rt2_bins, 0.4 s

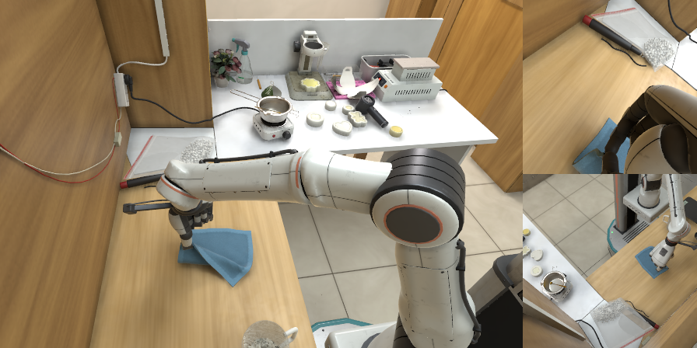R 507 -367 67, -1 26 -97, 2 -97 -26, 0, tips 23 59 156, 26 75 156, 9 64 89, -14 61 79, -31 60 72. Camera 433 153 809, -16 -70 -69, -98 17 5

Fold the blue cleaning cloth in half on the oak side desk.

0 128 98 122 144 127 128 255 128 128 128 128 128 128 128 128 128 128 128 128 128 128 128
